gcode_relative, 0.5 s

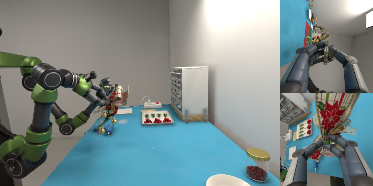R 643 -162 229, 65 32 -69, -1 -91 -43, 3, tips 0 -15 144, 12 12 147, -12 -3 144. L 610 100 262, 45 -89 2, 3 4 100, 1, tips 0 9 144, 12 -8 146, -12 -8 145. Camera 808 -790 364, -3 99 -17, 100 2 -6

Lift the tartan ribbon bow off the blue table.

T1 G91 G1 X-13.6 Y34.6 Z10.8 A-2.7 B-14.7 C13.1 S0.0
T1 M100 (index) 0.0 1.0 1.0
T1 M100 (middle) 0.0 0.9 0.9
T2 G91 G1 X0.0 Y0.0 Z0.0 A0.0 B0.0 C0.0 S0.5
